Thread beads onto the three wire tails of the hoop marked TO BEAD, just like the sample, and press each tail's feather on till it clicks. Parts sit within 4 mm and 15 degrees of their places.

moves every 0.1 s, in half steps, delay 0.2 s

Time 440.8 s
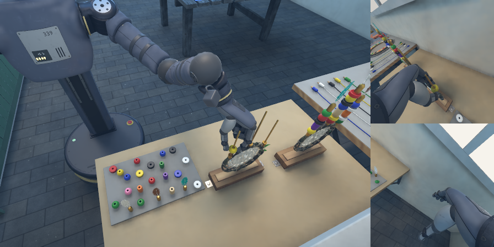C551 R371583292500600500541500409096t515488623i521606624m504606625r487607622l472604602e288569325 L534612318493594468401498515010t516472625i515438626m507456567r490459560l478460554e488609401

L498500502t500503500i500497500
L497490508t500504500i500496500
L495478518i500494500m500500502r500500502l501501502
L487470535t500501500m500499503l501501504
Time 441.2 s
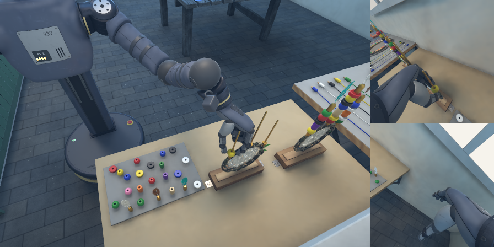C551 R371583292500600500541500409096t515488623i521606624m504606625r487607622l472604602e288569325 L534614318493594467401498515014t516475625i516435626m507456567r490459560l478460554e488611402

L478468548m499499504r500500502
L461484561500504500500m500500502r500500502l500500503
L444508566500506500500t500498500i500502500m500500502r500500502
L427538540500508500500m500500502r500500502l500500502
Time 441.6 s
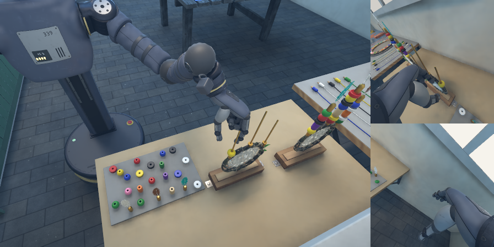C551 R371583292500600500541500409096t515488623i521606624m504606625r487607622l472604602e288569325 L532608325493594467401498515019t515477625i516430626m506456570r490459562l479461557e489612405

L415558505500508500500r500500502
L411568479500510500500m500500502e471550512
L414570471500510500500r500501501
L416570469500510500500r500501501
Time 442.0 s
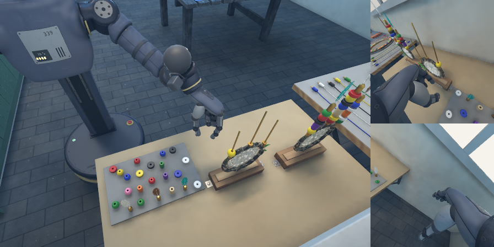C551 R371583293500600500541500409096t515488623i521606624m504606625r487607622l472604602e288569325 L515617333492594467402499521016t516475625i516432626m506456573r490459565l478461559e487623413

L418572467500510500500
L424574468500510500500
L430576470500510500500
L449566480
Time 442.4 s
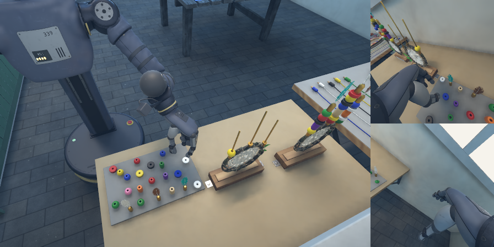C551 R371583292500600500541500409096t515488623i521606624m504606625r487607622l472604602e288569325 L497632326490594468404499528016t516475625i516432626m507456574r490460566l478461560e480633414

L471550488498504500500
L488528495
L496512500
hold
